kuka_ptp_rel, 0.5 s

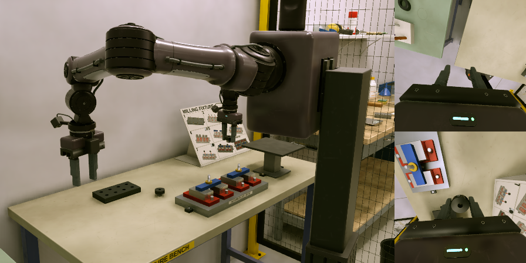R joints 101 68 -124 85 -67 6 32, 465 -456 1027, 0 0 -100, 97 -25 0, 41. L joints 115 67 -125 98 -77 8 120, 462 390 1109, 0 0 -100, 0 -100 0, 48. Torso joints 907. Base. Camera -318 1093 1500, 51 -83 -25, -85 -53 1

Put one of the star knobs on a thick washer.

R: PTP_REL {A1 1.82, A2 3.59, A3 -1.57, A4 10.18, A5 0.27, A6 -4.14, A7 -51.50}
R: GRIP(30.5)
L: PTP_REL {A1 0.02, A2 -0.05, A3 0.01, A4 -0.07, A5 -0.04, A6 0.06, A7 -0.03}
